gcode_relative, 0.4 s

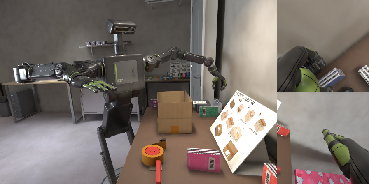R 452 -298 348, 43 17 -89, 82 33 46, 28, tips 56 104 74, 26 141 100, 4 154 102, -18 145 98, -40 123 85. L 272 710 210, -11 -12 -99, -72 -68 17, 46, tips 15 -16 124, 21 -77 126, 4 -78 125, -12 -78 121, -27 -80 110. Base. Camera 1046 -480 528, -84 49 -23, 52 85 -7

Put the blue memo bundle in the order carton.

T1 G91 G1 X0.1 Y0.3 Z0.1 A0.0 B0.0 C0.0 S28.6
T2 G91 G1 X-23.9 Y49.5 Z-58.1 A0.0 B0.3 C0.0 S46.6
